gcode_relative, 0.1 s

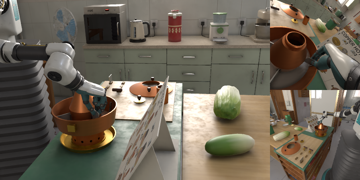R 417 -607 159, 3 7 -100, 94 35 5, 0, tips 15 39 124, 23 52 125, 6 53 125, -10 43 56, -22 42 51. Base. Camera 422 -1490 567, 15 92 -36, 98 -17 -4

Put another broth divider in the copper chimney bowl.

G91 G1 X-0.3 Y0.9 Z-2.1 A-0.7 B-0.3 C0.0 S0.2
